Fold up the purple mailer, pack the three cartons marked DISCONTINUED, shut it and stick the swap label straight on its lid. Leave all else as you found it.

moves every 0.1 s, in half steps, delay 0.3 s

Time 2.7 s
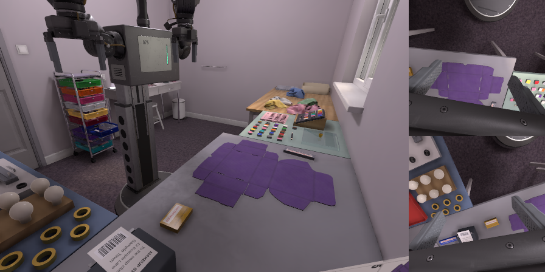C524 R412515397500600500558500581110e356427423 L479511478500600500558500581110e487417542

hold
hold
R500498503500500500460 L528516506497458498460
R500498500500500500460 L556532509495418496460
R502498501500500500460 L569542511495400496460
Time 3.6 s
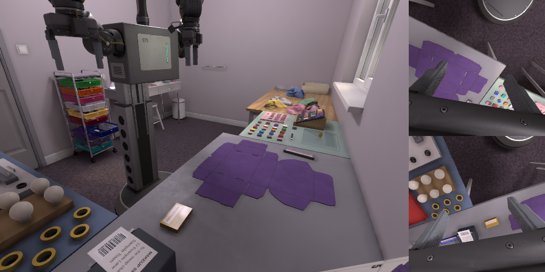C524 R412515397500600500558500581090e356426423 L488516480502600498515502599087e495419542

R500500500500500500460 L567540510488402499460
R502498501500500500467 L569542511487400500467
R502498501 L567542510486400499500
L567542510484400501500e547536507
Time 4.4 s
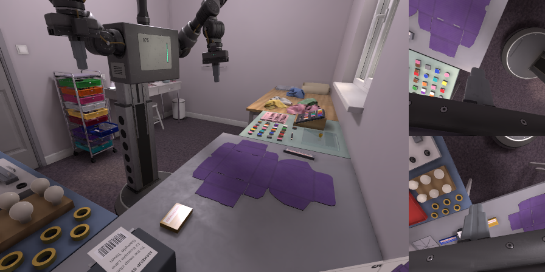C524 R412515397500600500558500581000e356425423 L517534483511599492404513525000e518433543

L569542511479402505500e543544516
L567540510479404505500e538544516
L564540510478404506500e540546517
L566540509475402507500
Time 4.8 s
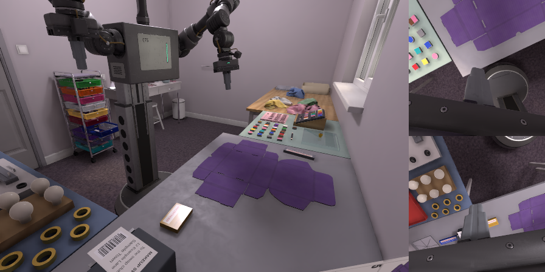C524 R412515397500600500558500581000e356425423 L531543485516598489411509455000e528442546

L567542510475402507500
L567542510474404508500
L568540508474406508500
L567540510473406510500e529552521
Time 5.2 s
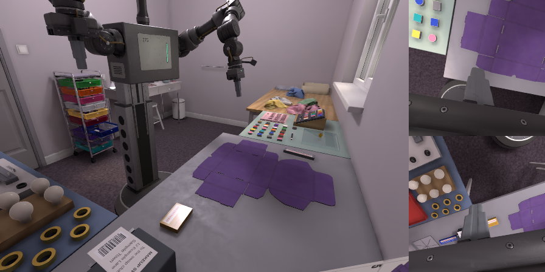C524 R412515397500600500558500581000e356425423 L547553487521597486471492405000e539455550

L566540509471408509500e526552522
L566540509470406510500e525554523
L563540509470410510500e523556522
L540524507481444506500e513536512
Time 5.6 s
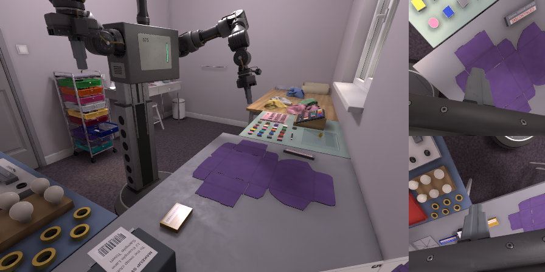C524 R412515397500600500558500581000e356425423 L559560489524596484531476408000e544464554

L515510503492478501500e505514506
hold
L497498500500500500500
L498498499
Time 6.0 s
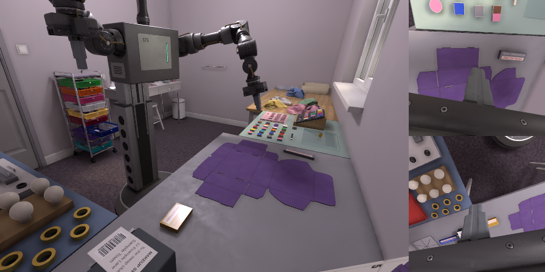C524 R412515397500600500558500581000e356425423 L571568490528594481577466446000e549474558

hold
hold
hold
hold
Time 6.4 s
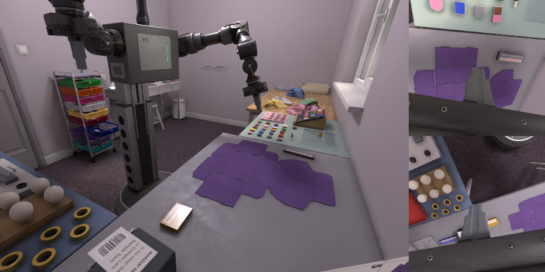C524 R412515397500600500558500581000e356425423 L571568490529594481578466448000e549474558

R497502498
R496504492501496496500
R492506487502494491500
R489510482501492488500
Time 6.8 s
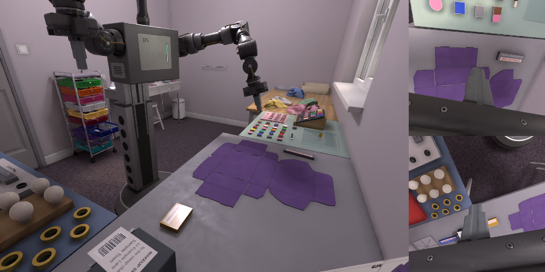C524 R412515397500600500558500581000e356425423 L571568490528594481578466448000e549474558

R485516479502490487500
R485522474503488482500
R486528472503484480500
R487538470501482478500e444566478
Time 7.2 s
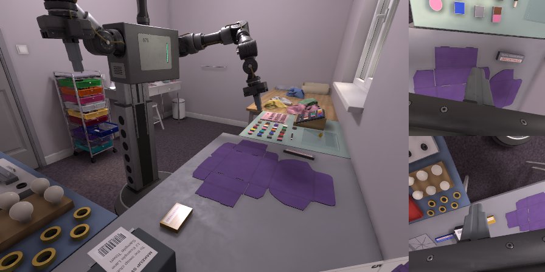C524 R410517394507600501554495584000e352429422 L571568490528594481578466448000e549474558

R489546472501478476500e445580474
R495556474501474476500e447592471
R503566475499470474500e455600470
R515576479497466473500e465610467
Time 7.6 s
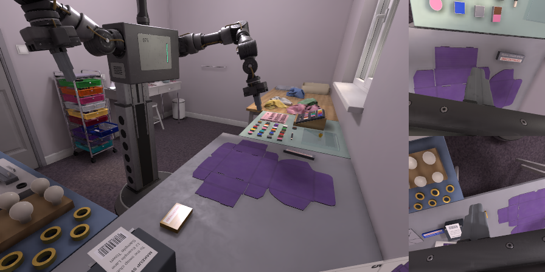C524 R407523388521598505542487590000e341440418 L571568490528594481578466448000e549474558

R531582488494462471500e475616467
R548588496493458470500e492620464
R564592505490454470500e511628461
R580592512489450472500e534624458
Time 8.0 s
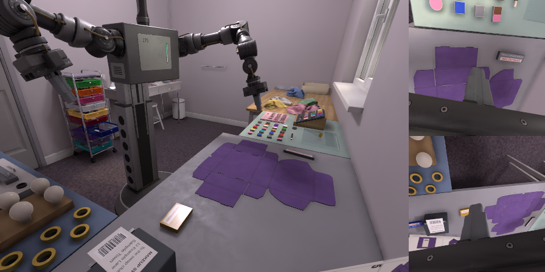C524 R409538383538592511517481597000e331461412 L571568490528594481578466448000e549474558

R601590525484444471500e554620458
R615586536479440472500e571608458
R630576549474436471500e592600459
R643562559470432470500e614588460
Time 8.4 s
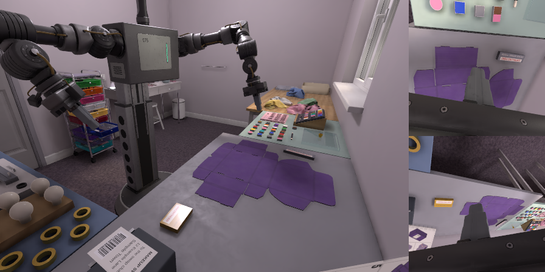C524 R423557384552583521479488597000e333487403 L571568490529594481578466448000e549474558

R646556568467428473500e627572467
R642542570465428474500e631548475
R641530575460426473500e641530480
R633520576456426475500e643512489
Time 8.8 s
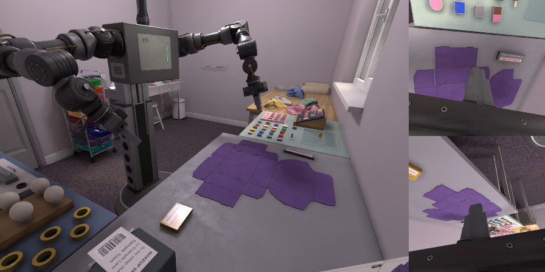C524 R451573395556577533437514576000e352509395 L571568490529594481578466448000e549474558

R625512573451426479500e645494495
R612506563447428481500e642478503
R595502543445430487500e632458510
R578498523444436491500e618442515
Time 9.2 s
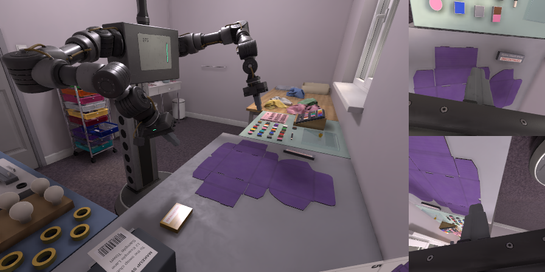C524 R484579412548579538413546516000e389515390 L571568490529594481578466448000e549474558

R560492497444446496500e599436518
R545488476446454500500e582434521
R532484459448462504500e572434521
R525478449451468506500e559436521
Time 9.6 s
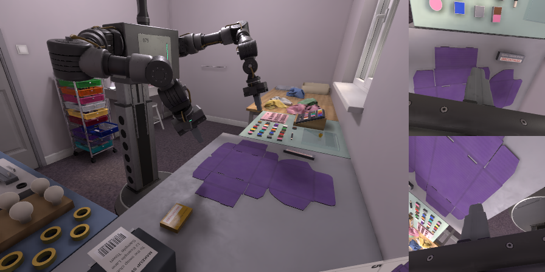C524 R500579417539588528420548463000e409508392 L571568490528594481578466448000e549474558

R519474444454474506500e546438522
R514472448461480506500e537448520
R508472452466484505500e525456516
R508472456472488504500e521458515
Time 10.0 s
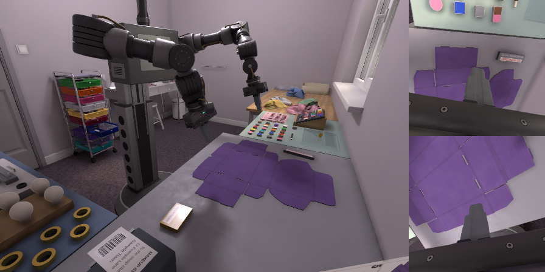C524 R506575408532595504434525429000e425495396 L571568490528594481578466448000e549474558

R505476466479490505500
R504482478485494504500
R502490487492498501500
hold
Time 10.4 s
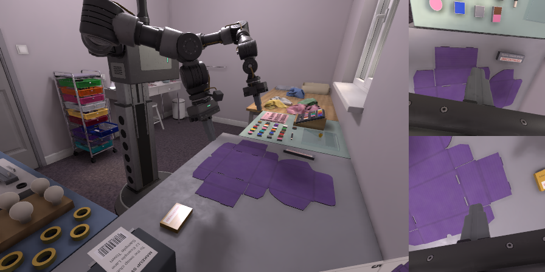C524 R508570398529595485442505418000e431484399 L571568490528594481578466448000e549474558

hold
hold
hold
B500500499
B500500493
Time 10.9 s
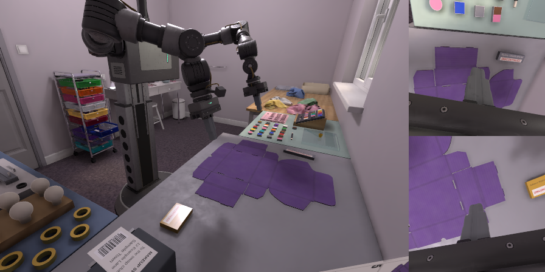C524 R509568396529594481444500417000e432482401 L571568490528594481578466448000e549474558

B500500483
B500500471
R495500496 B500500461
L496498495 B500500451
B500500442
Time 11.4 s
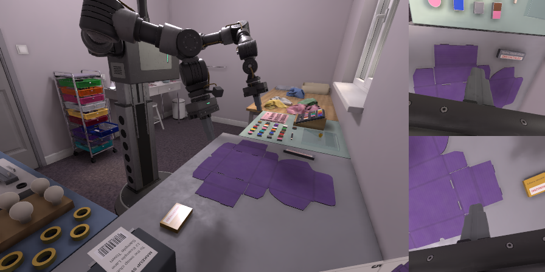C524 R506568394528594480442500418000e429482400 L570568487528594480577466446000e549474555

R497500500 B500500436
R497500500 B500500430
L498500499 B500500425
B500500420
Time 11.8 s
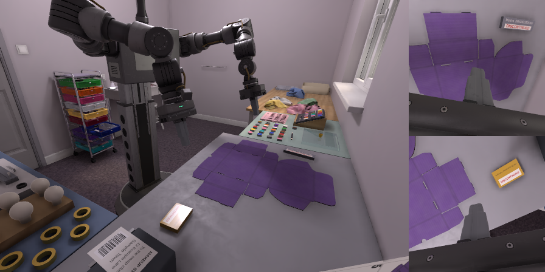C524 R483568382525594477431500427000e408482399 L560568465525594476569466436000e549474535

R496500499 B500500420
L499498502500502500500 B500500419
B500500420
R502498501 B500500424
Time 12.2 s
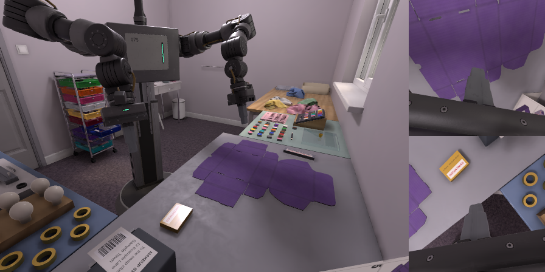C524 R446568370519594472417500444000e376482402 L539568433519594472553466422000e543474505

B500500428
B500500435
B500500440
L502500501 B500500449
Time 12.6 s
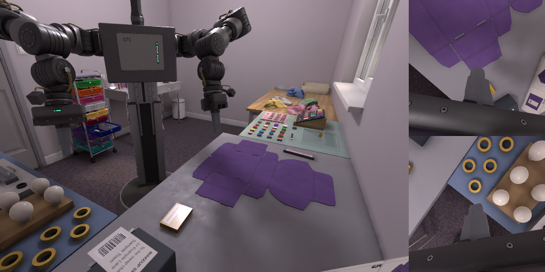C524 R403568366512594468406500465000e343482414 L509568406512594468532466412000e530474474

R502498501 B500500458
R504498501 L503500502 B500500469
B500500479
L504500501500498500500 B500500490
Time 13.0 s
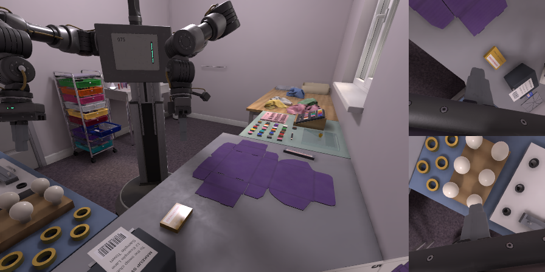C524 R370568370506594466402501483000e320482428 L482568390506594466516466407000e515474454

R506500499 L504500501 B505500497
R503500500 B518500500
B533500501
B544500501
